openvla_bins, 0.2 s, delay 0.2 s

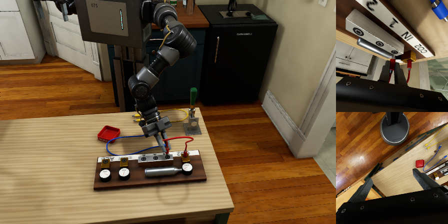R -500 -416 1127, -1 78 62, 96 18 -20, 110. L -7 149 1057, 41 91 0, 81 -36 47, 14. Camera 879, 1 -78 -62

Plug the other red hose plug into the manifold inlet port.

128 128 128 128 128 128 255 128 128 128 128 128 128 1
